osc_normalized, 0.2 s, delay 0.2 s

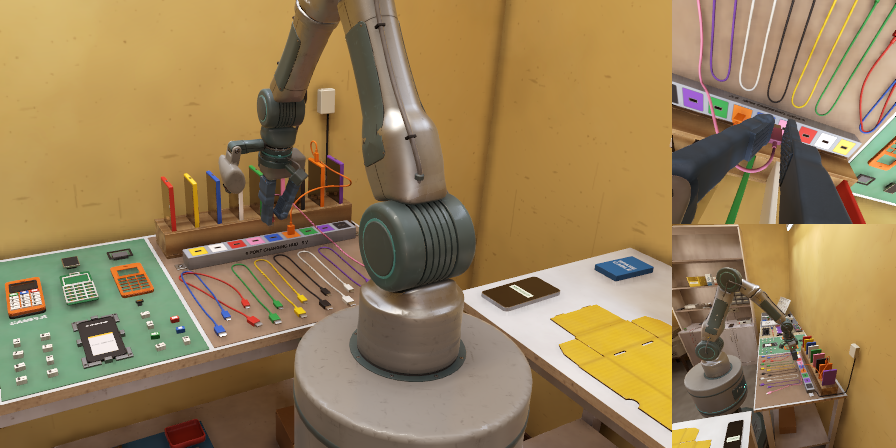R 505 197 102, 18 10 -98, -41 91 2, 14. Base. Camera -764 212 622, 91 -11 -39, -11 -99 3

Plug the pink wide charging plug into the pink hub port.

[0.032, 0.054, -0.056, 0.024, -0.045, -0.005, 0.99, 0.000, 0.000, 0.000]
